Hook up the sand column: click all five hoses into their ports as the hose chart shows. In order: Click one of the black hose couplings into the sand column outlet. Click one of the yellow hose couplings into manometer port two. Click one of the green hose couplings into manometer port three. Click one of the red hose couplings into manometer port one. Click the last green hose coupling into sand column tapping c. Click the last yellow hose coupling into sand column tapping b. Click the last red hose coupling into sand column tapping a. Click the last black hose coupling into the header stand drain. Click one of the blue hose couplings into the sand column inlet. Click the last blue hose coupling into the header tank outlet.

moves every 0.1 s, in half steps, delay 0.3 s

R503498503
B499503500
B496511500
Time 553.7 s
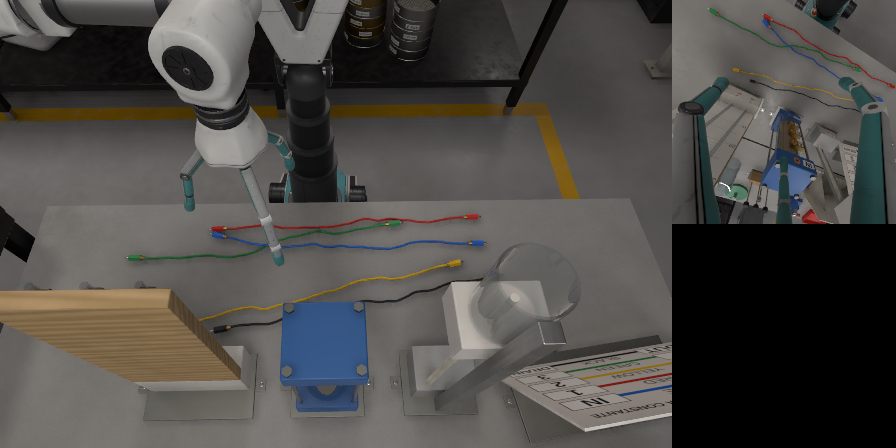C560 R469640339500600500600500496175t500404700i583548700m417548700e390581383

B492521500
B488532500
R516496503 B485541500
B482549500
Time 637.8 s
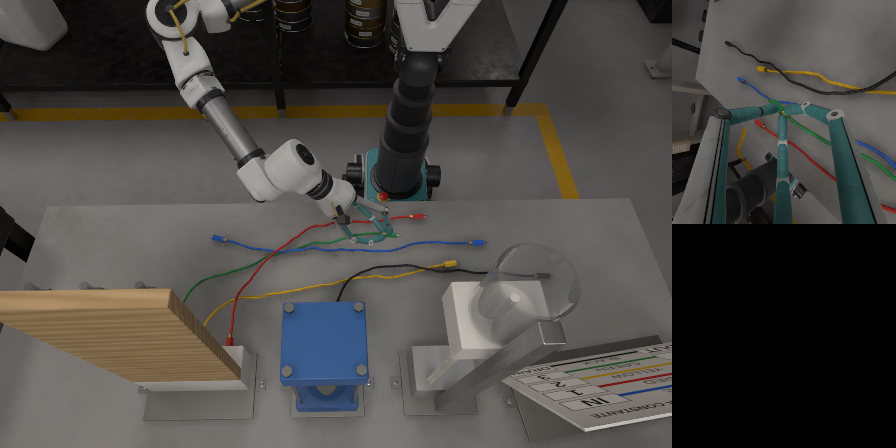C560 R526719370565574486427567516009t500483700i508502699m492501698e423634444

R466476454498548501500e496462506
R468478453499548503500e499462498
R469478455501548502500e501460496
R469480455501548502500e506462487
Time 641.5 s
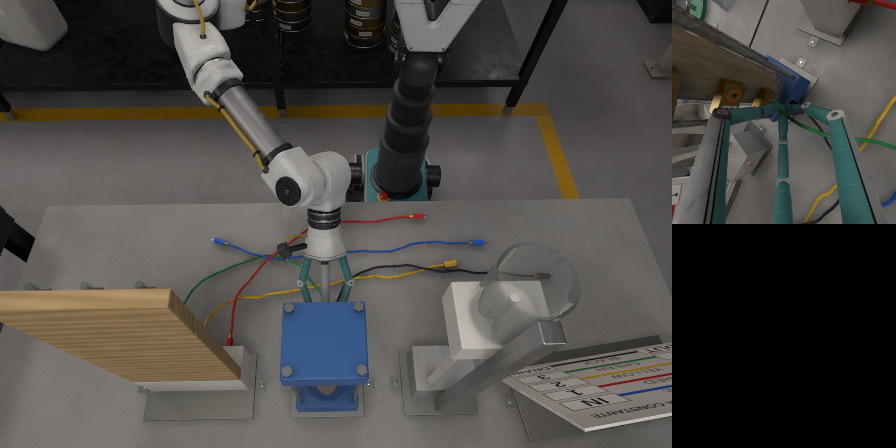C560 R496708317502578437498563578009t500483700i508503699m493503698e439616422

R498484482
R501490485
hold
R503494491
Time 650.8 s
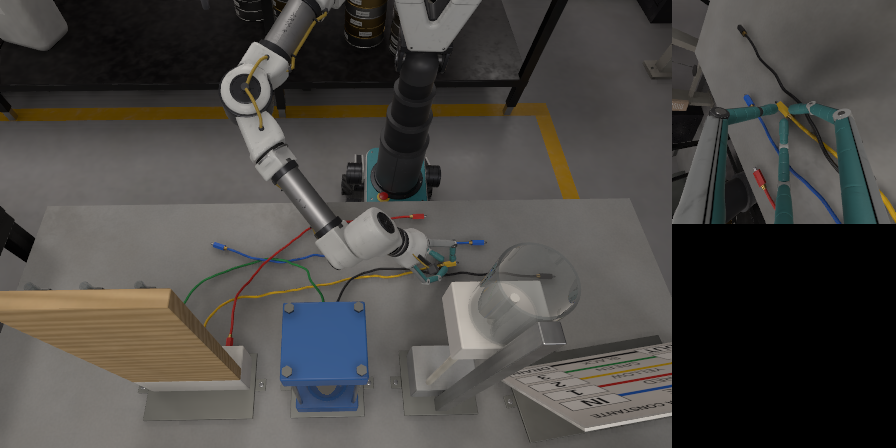C560 R565734360566574514428567485008t500488697i509504697m492504697e458653412

R503510503t500495502i506506503m494506503
Ri504504502m498502501
hold
Ri504505502m498503501
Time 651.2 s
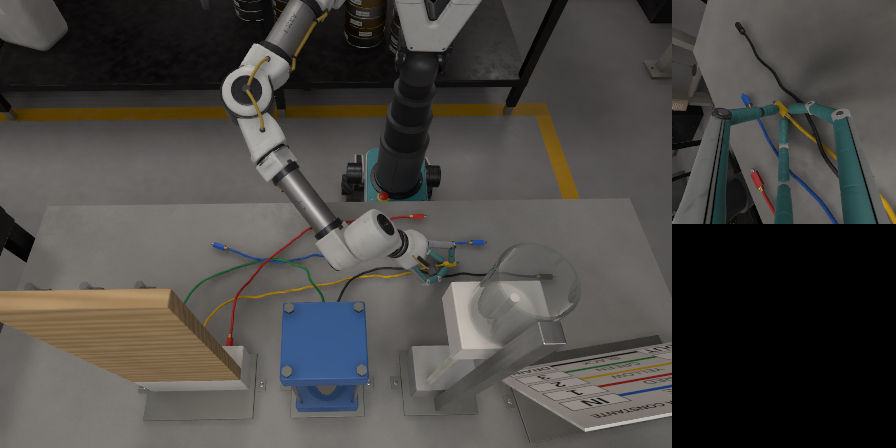C560 R565736360566574514428567485017t500484699i513506699m487506699e459654412

hold
Rm498504501
Ri504506502
R499500503m497504501
R496496501i505507502m497505501
R496500501
R498504501m498504502
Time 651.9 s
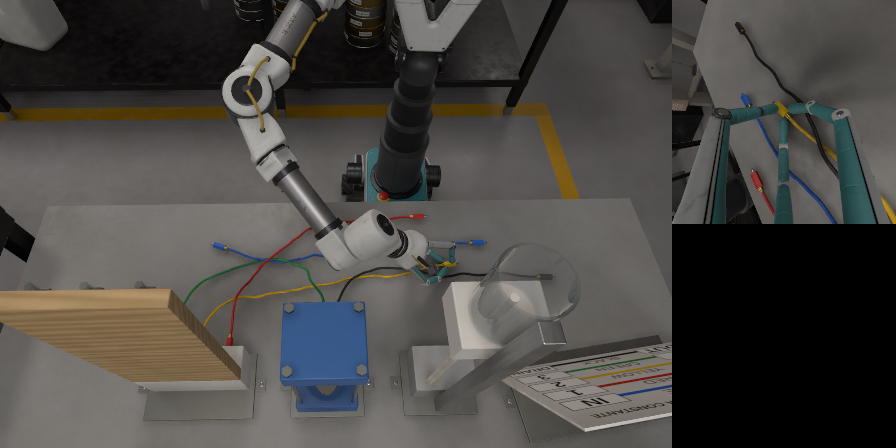C560 R565736360566574514428567485018t500484699i513507699m487507699e459655412

hold
Ri503506502m498504502
R501506502
Ri503507502m498505501
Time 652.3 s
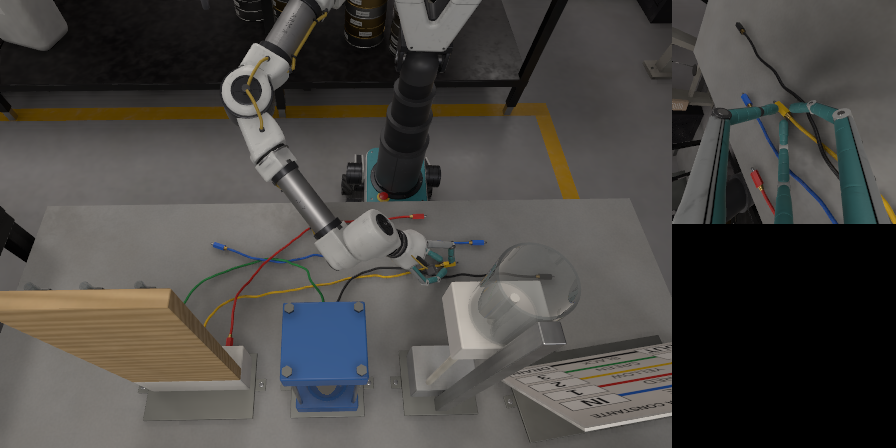C560 R565735360566574514428568485020t500484699i515507699m485508699e458654412

hold
Ri502507502
Ri477488492m523488492
hold
Ri482491494m518490494
Ri487500496m513500496
Ri488502497m512501497
Ri488501496
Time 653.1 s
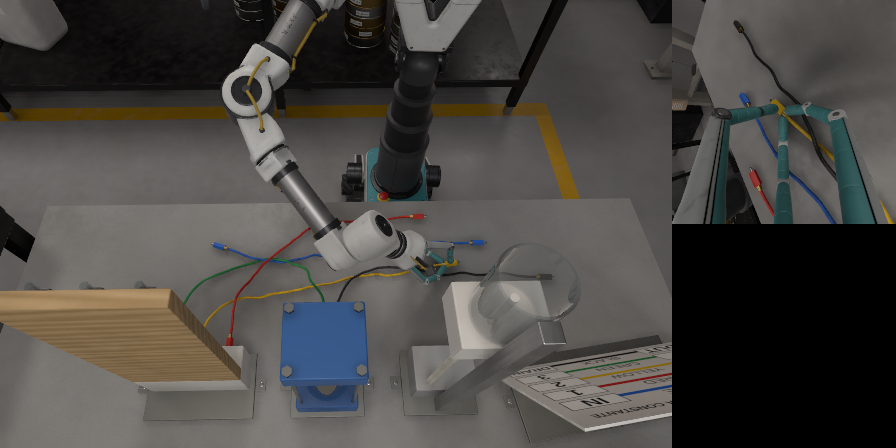C560 R565737360566574514428567485009t500483700i508500698m492500697e458655412

hold
hold
hold
hold
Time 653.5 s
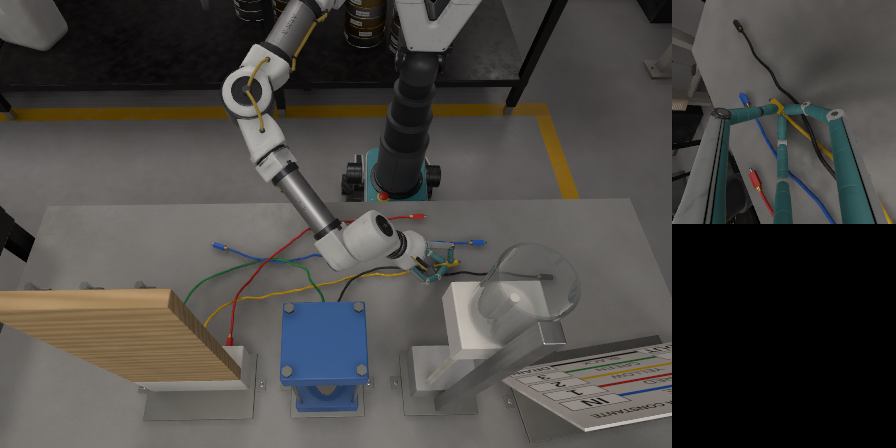C560 R565736360566574514428567485009t500483700i508501698m492501698e458655412

R501480502
R499460504501502502500
R492424520501514502500e456450512
R482400537500526500500e426430530
R470390552500536500500
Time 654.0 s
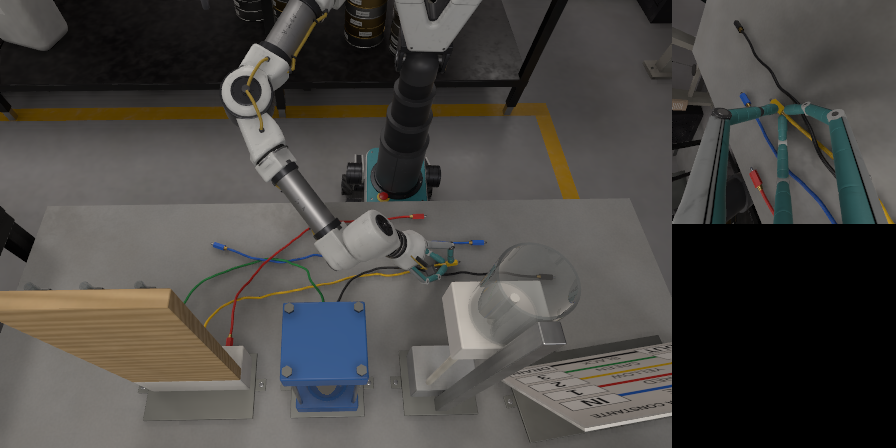C560 R565735360566574514427567485009t500483700i509502698m492502698e458655412

R463396556500544500500
R455410544500546500500
R450426527500548500500
R442440504502548499500
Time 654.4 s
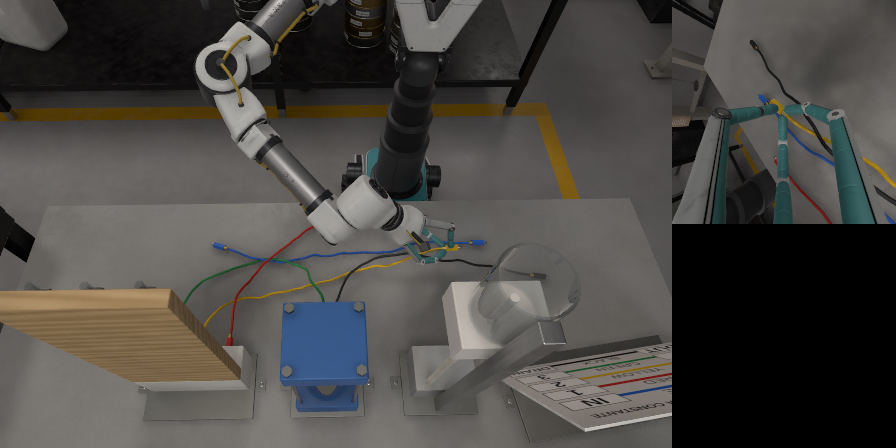C560 R560718366567575501425567499009t500483699i509502698m493502698e444641418

R436452485502550499500
R433458469502550499500
R429464462500550500500
R430468457500548500500
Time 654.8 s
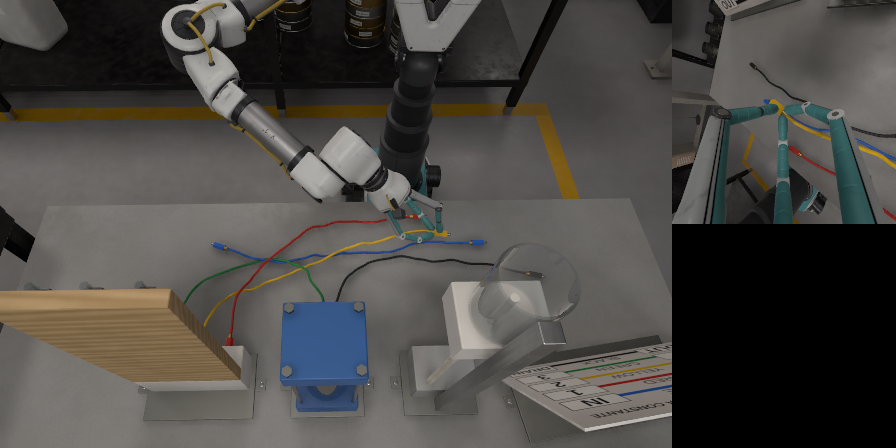C560 R550707367564575482428567520009t500483699i509502698m493502698e433630428

R428470454500548500500e474458536
R428470452501550502500e480462529
R428470452501550502500e483462526
R428468452501550502500
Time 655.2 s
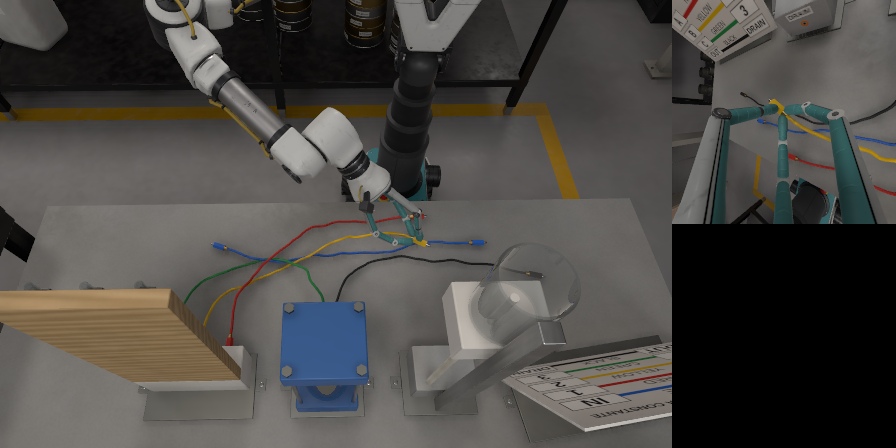C560 R539702360558574467436567537009t500483699i509502698m493502698e429625433

R428470452501550502500
R428470452501550502500
R430470451498552501500
R430468451498552501500
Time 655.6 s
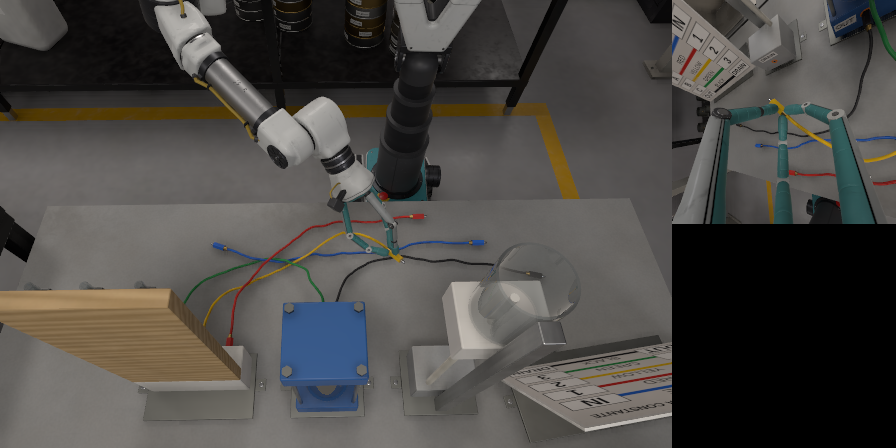C560 R526698350547575452449567554009t500483699i509502698m493502698e426619438

R431468449499550503500
R430470447501550502500e508482491
R434474444501550502500e512484484
R443482434501552502500e523484467
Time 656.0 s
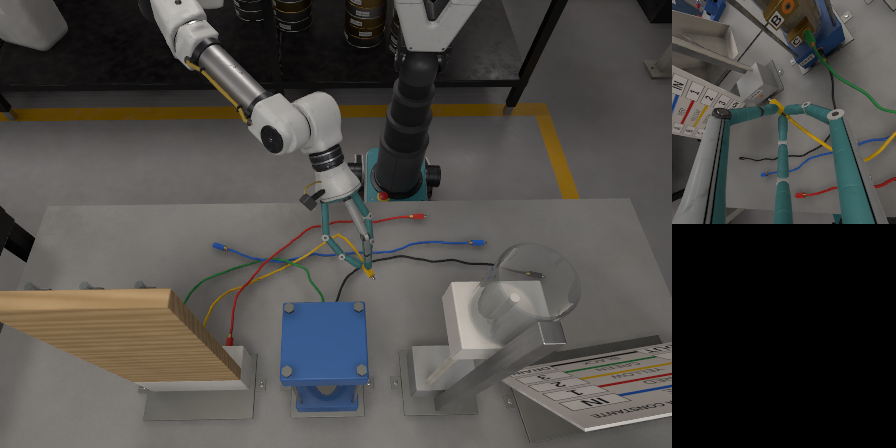C560 R511693340529574440469567567009t500483699i509502698m493502698e425615439

R454492429499548503500e533488454
R472502438499538503500
R483504455498526501500
R492500475498516501500
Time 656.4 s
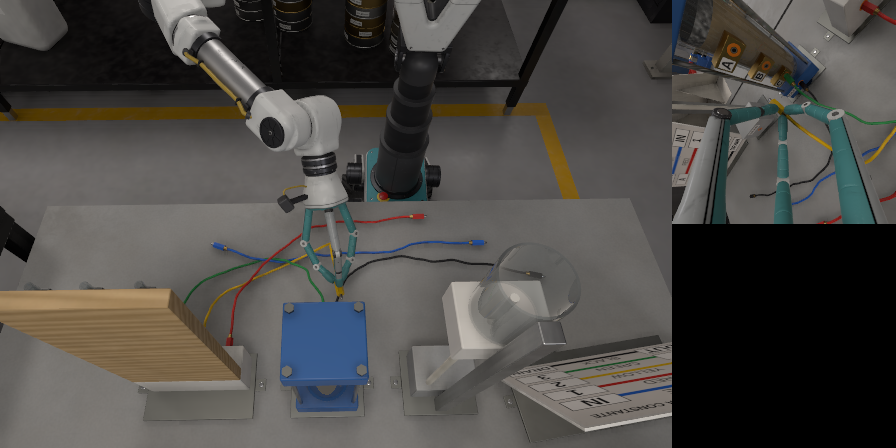C560 R499690329510575435489566574009t500483699i509502698m493502698e429612434

R498498488
R501498496
hold
hold
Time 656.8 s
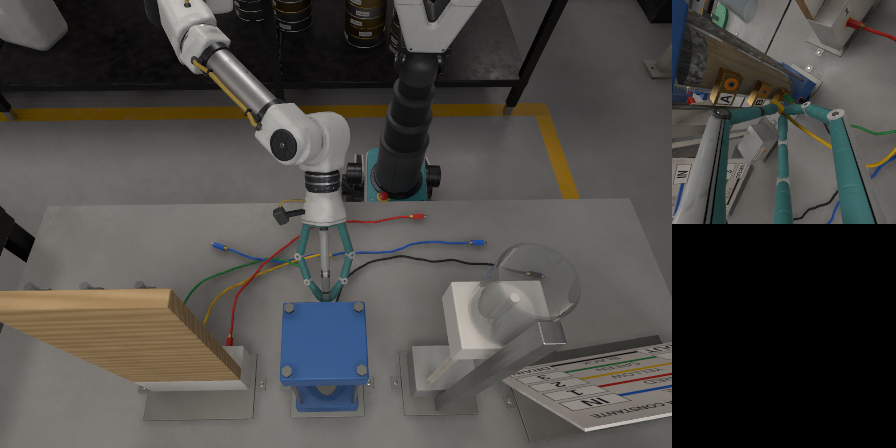C560 R496691322502574433497567574009t500483699i509502698m493502698e432612430

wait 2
R502498487504502501500
R502496472508502499500
R503500470
R504502480
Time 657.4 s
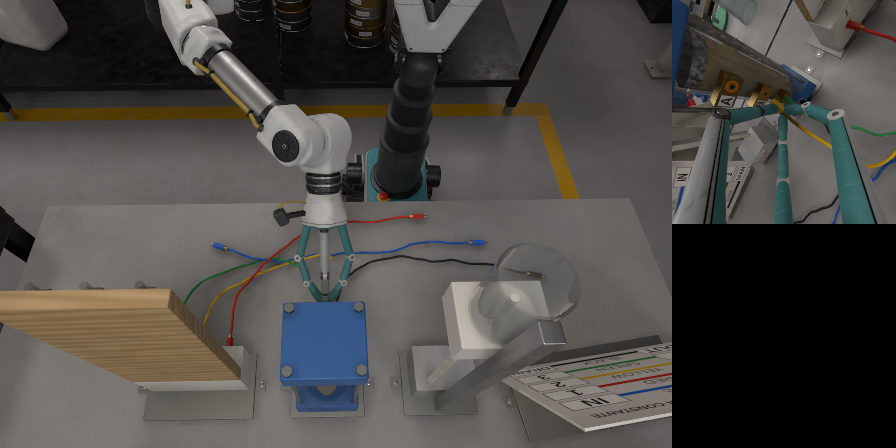C560 R496691322502574433498567574009t500483699i509502698m493502698e433612429

R505504490
R504504494500500500500
R506506494
R506504492
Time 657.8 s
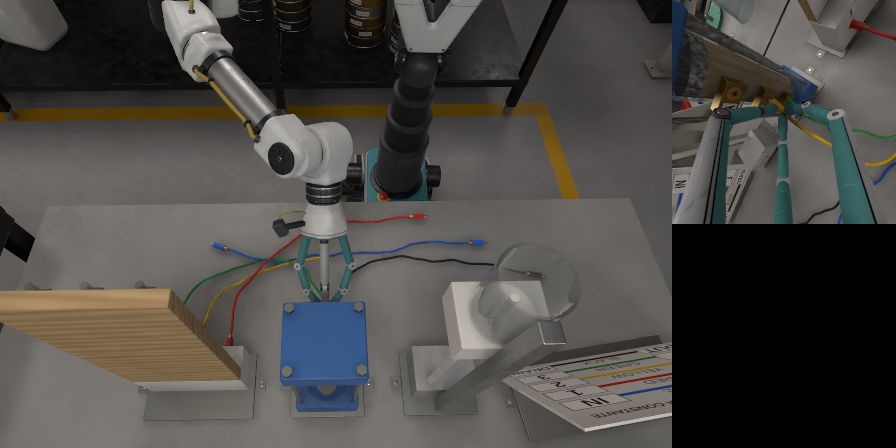C560 R496692317501577436499564577009t500483699i509502698m493502698e436612426

R503494489
R500482485
R497480484
R499484484
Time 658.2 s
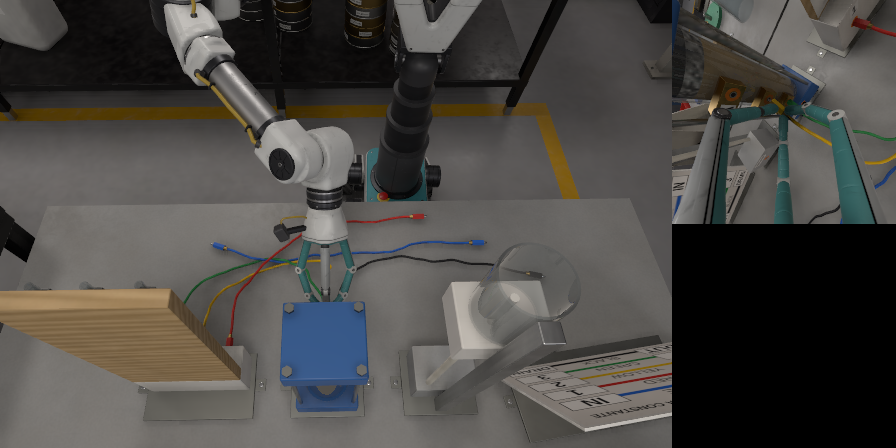C560 R497693316501577436499564577009t500483699i508504698m493503699e437612425

R500490485
hold
hold
hold
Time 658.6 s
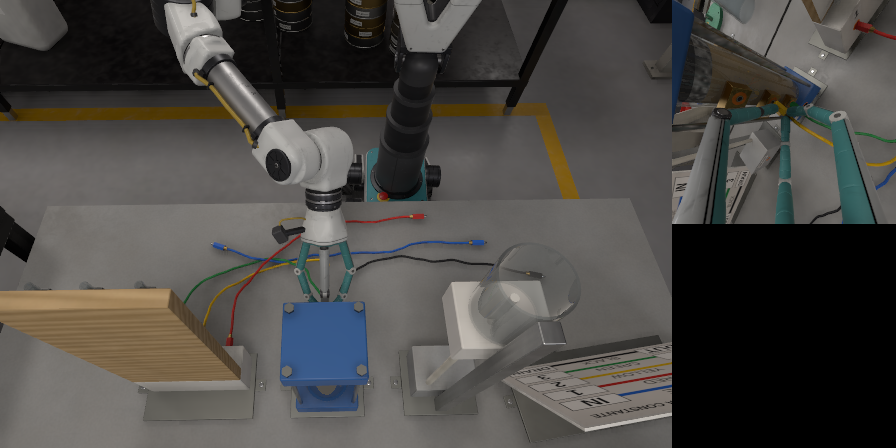C560 R496691315501577437499563577012t500483699i508507699m493508699e437612424

hold
hold
hold
hold
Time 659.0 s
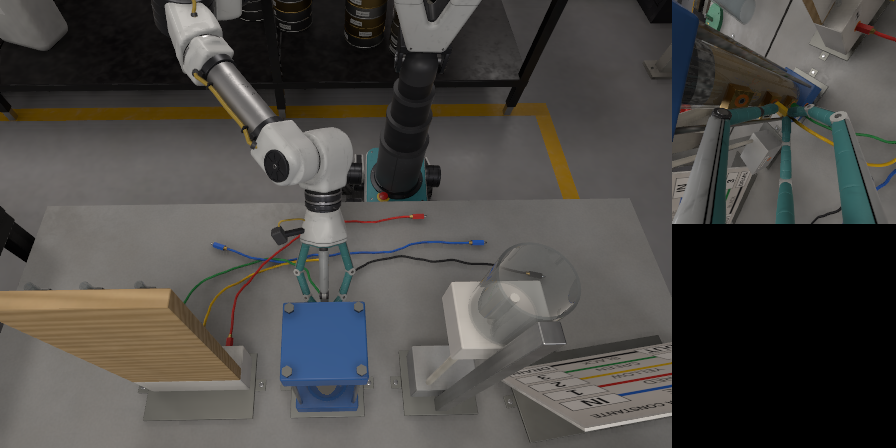C560 R496691314501577437499563577013t500483699i508508699m493509699e437612424

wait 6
R503494491
R504490486
R503486482
R503484476
R502484472
R501486470
R502492474
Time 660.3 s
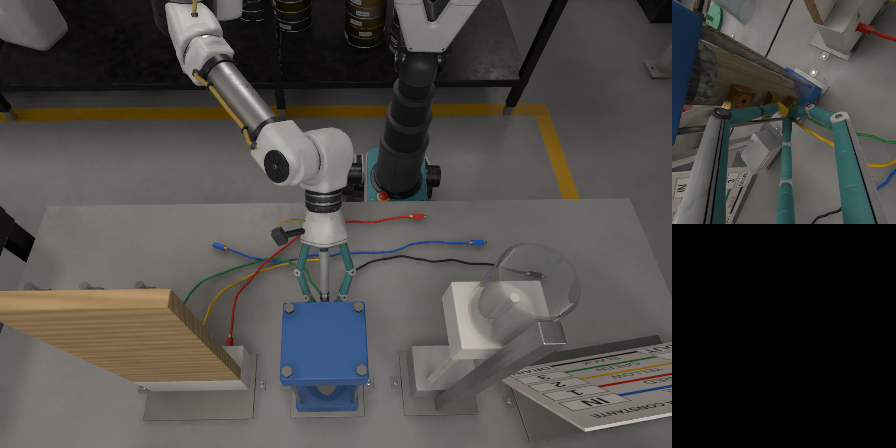C560 R496690314501578437498563578015t500483699i508510699m493510699e438612423

Re505496496
R501498483
R501500485
R501506497
